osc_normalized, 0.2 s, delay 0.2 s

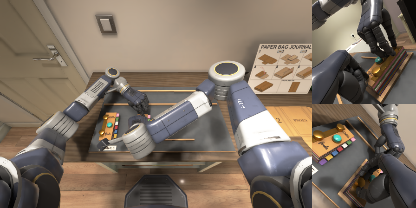R 323 86 958, 0 0 -100, 97 24 0, 26, tips 15 27 124, 24 67 125, 6 67 125, -10 41 61, -21 39 56. L 427 67 946, -36 -37 -86, 49 71 -50, 0, tips 21 -44 81, 17 -51 125, 6 -44 74, -10 -40 66, -22 -39 59. Base. Head 0 54. Camera 106 3 1478, 59 0 -81, 0 -100 0

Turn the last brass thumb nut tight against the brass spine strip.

[-0.002, -0.005, 0.001, -0.006, 0.010, 0.587, 0.46, 0.000, 0.000, 0.000, 0.000, 0.000, 0.000, 0.000, 0.000, 0.000, 0.001, 0.002, 0.007, 0.000, 0.000, 0.000, 0.000, 0.000, 0.000, 0.000, 0.000, 0.000, 1.00, 0.000, 0.000, 0.000, 0.000, 0.000, 0.000, 0.000, 0.000, 0.000, 0.000, 0.000, 0.000, 0.000, 0.000, 0.000, 0.000, 0.000, 0.000, 0.000, 0.000]
